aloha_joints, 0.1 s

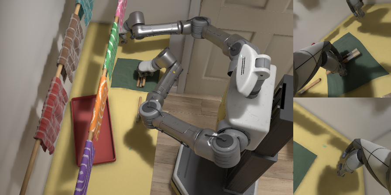R joints 36 49 -32 84 44 -61 26, 749 -411 802, 0 0 -100, 100 5 0, 11, tips 17 31 122, 18 70 124, 7 47 80, -11 44 71. L joints 73 -6 -88 80 34 -92 112, 545 -250 786, 0 0 -100, -99 -12 0, 1, tips 18 -40 122, 19 -65 123, 7 -48 70, -11 -46 61. Torso joints 676. Base. Camera 265 745 2441, 13 -46 -88, -96 -27 0
[1.268, -0.100, -1.532, 1.391, 0.598, -1.603, 1.949, 0.01, 0.018, -0.040, 0.122, 0.019, -0.065, 0.123, 0.007, -0.048, 0.070, -0.011, -0.046, 0.061, 0.635, 0.856, -0.555, 1.465, 0.763, -1.058, 0.457, 0.10, 0.017, 0.031, 0.122, 0.018, 0.070, 0.124, 0.007, 0.047, 0.080, -0.011, 0.044, 0.071, 0.676, 0.000, 0.000, 0.000]

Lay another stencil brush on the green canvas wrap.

[1.272, -0.099, -1.536, 1.392, 0.602, -1.600, 1.953, 0.00, 0.016, -0.045, 0.120, 0.019, -0.061, 0.122, 0.007, -0.048, 0.070, -0.011, -0.046, 0.062, 0.635, 0.856, -0.555, 1.465, 0.763, -1.059, 0.457, 0.10, 0.016, 0.031, 0.122, 0.018, 0.070, 0.124, 0.007, 0.047, 0.079, -0.011, 0.044, 0.071, 0.676, 0.000, 0.000, 0.000]
